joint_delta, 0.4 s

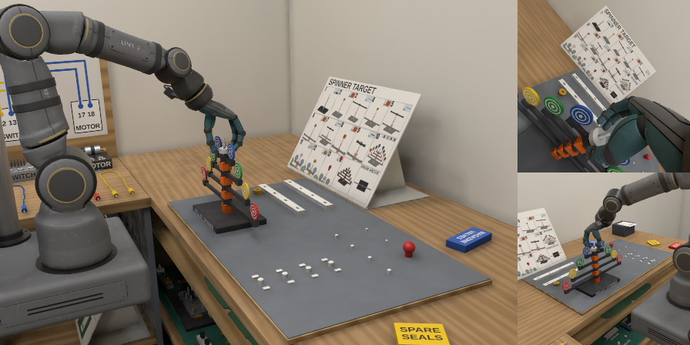R joints 4 -17 23 127 -13 35 29, 409 110 180, 0 -4 -100, 100 0 0, 35, tips 12 16 104, 20 63 105, 6 64 106. Torso joints 492. Base. Camera -5 -1045 487, 38 88 -29, 91 -41 -4

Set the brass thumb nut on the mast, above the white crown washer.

R491490487464517545477501t500500500i500499500m500500500
